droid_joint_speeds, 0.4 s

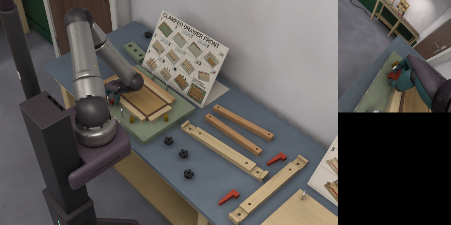R joints -61 66 -34 115 -62 -70 23, 334 313 51, 0 15 -99, -10 98 15, 10, tips 16 29 124, 16 63 125, 7 45 62, -10 43 56, -22 42 51. Torso joints 830. Base. Camera -438 -948 1440, 47 53 -71, 75 -66 0

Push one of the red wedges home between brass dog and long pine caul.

[0.35, 0.20, 0.25, 0.06, 0.36, -0.61, -0.34, 0.64, -0.001, -0.033, 0.001, 0.000, 0.052, -0.002, 0.000, -0.005, 0.023, 0.001, -0.005, 0.012, 0.000, -0.004, 0.010, -0.001, 0.000, 0.000, 0.000]
